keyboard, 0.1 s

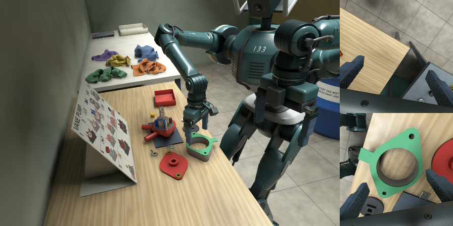R 65 550 795, -1 100 1, -63 0 -77, 101. L 233 335 483, 0 100 0, 50 0 -86, 110. Base. Camera 624, -4 49 87, 100 8 0

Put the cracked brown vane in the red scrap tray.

R> a12 r11 w15 q7 x40
